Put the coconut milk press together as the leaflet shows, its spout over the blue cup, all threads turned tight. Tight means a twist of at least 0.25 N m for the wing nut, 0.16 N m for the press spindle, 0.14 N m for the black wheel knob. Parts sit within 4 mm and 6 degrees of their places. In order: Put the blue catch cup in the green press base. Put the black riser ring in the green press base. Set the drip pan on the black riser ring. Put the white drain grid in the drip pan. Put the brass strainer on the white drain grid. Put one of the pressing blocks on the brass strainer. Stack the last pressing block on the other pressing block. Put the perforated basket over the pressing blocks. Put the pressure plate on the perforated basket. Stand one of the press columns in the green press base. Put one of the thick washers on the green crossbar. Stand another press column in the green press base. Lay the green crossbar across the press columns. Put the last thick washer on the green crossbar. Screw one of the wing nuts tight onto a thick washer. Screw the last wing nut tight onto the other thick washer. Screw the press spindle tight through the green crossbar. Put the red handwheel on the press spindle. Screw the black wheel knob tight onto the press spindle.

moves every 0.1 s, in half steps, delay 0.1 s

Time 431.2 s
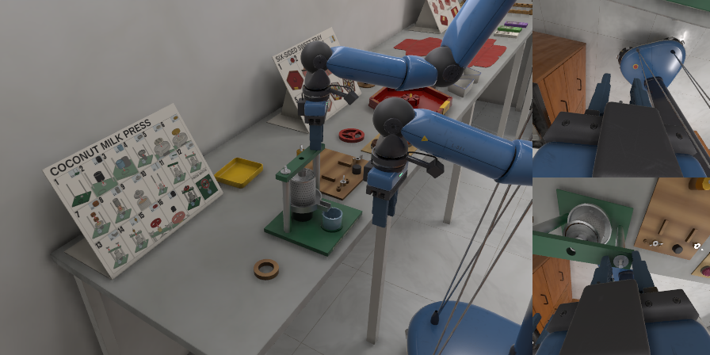C532 R524649520500600500520500598035e603603529 L553655447500600500557500582034e628615428

hold
R502492499
R505482502498496501497
R521474507496484502500
R541472520495474503500
R557490544495466504500
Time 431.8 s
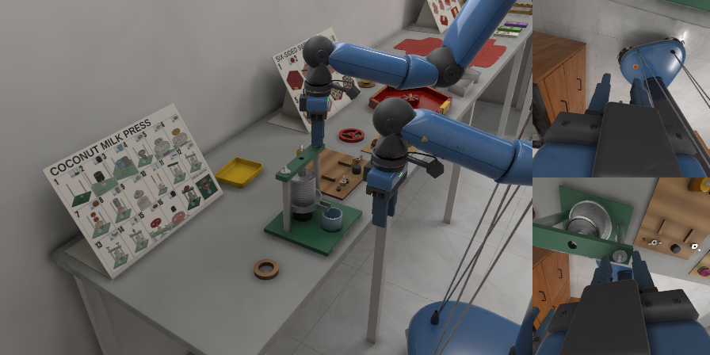C532 R526645521499600499515501599035e604604530 L553655447500600500557500582034e628615428

R567514565497462504500
R563536574499462503500
R553550577501466502500
R546558578504470500500
R542562577504472500500
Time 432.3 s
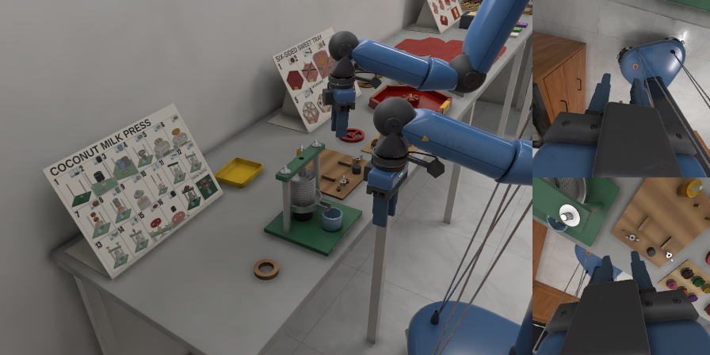C532 R542650538497600495481504598032e621611536 L553655447500600500557500582034e628615428

R541562576504472498500
R543562575504472498500
R543562575504472500500
R541562576504472500500
R538558568504474498500
